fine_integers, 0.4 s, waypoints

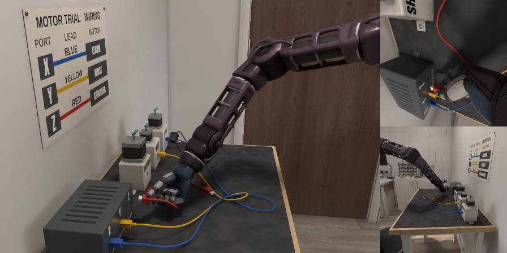R 535 -434 61, 98 21 -7, -5 -9 -99, 0, tips 12 29 104, 13 47 106, 5 37 54, -8 33 49, -17 32 45. Base. Camera 845 221 497, -51 -79 -34, -84 54 1
53521,-43423,6066,-14082,10482,-10865,23,1202,2895,10420,1343,4706,10560,530,3651,5360,-772,3336,4871,-1699,3203,4539,0,0,0

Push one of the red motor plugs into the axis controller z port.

54591,-43861,4141,-12694,12274,-10583,45,1628,5635,9180,1938,1944,9059,521,3637,5402,-784,3347,4908,-1657,3202,4574,14,-8,-4
